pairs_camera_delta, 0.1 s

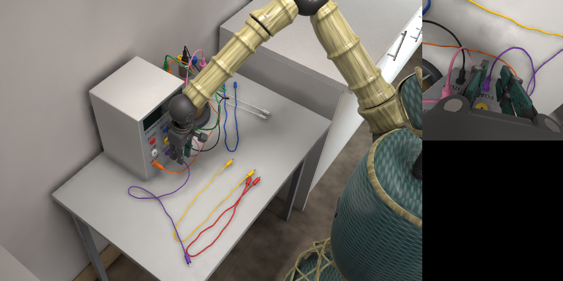R -104 45 1506, -9 60 79, -56 62 -54, 26. Base. Camera 1283, 2 -65 -76

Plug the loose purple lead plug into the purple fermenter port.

position x=+3 y=-2 z=-47 rotation rx=+0.8 ry=-3.0 rz=-3.6 grip=+40 | base forward=+0 left=+0 turn_left=+0.0
